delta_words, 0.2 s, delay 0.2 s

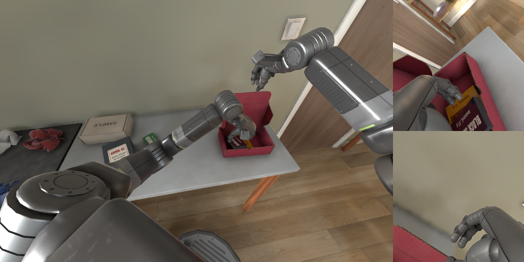R 225 294 504, -2 98 20, -8 -21 98, 20, tips 15 29 125, 24 65 125, 6 64 126, -10 41 66, -21 39 59. L 171 478 394, -12 99 11, -96 -8 -27, 69, tips 15 -5 124, 24 -88 126, 6 -88 126, -10 -40 66, -22 -39 60. Base. Head 31 45. Camera 1378, -2 74 68, 100 2 0

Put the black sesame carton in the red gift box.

R right 0 close 1r500500501l500500500 L left 2 down 16 away 6 tipnear 4 ccw 1 tipright 2 close 1t500500500i500500500m500500500r500500500l500500500 B500500500 E500500
